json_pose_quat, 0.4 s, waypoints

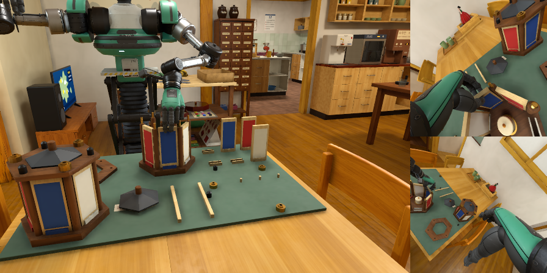R 444 -303 558, 0 1 -100, 94 35 1, 96, tips 15 -12 123, 21 106 124, 4 106 125, -13 107 122, -28 104 102. L 578 125 182, -4 -7 -100, -100 7 4, 7, tips 16 -39 124, 22 -62 124, 4 -60 122, -10 -40 66, -21 -39 60. Base. Camera 1469 52 468, -92 21 -34, 23 97 0
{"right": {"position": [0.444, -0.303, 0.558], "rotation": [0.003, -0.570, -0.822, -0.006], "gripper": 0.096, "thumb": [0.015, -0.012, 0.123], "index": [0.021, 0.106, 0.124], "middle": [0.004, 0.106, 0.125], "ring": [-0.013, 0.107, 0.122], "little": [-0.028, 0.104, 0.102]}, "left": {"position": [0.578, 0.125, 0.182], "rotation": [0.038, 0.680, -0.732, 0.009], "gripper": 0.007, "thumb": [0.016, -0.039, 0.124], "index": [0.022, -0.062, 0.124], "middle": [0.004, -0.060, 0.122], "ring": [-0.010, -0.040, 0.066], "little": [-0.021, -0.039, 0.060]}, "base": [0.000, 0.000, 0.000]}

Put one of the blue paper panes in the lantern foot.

{"right": {"position": [0.443, -0.303, 0.558]}, "left": {"position": [0.579, 0.125, 0.176], "rotation": [0.038, 0.680, -0.732, 0.010], "gripper": 0.000, "thumb": [0.016, -0.053, 0.119], "index": [0.021, -0.056, 0.122], "middle": [0.004, -0.053, 0.119], "little": [-0.021, -0.039, 0.059]}}
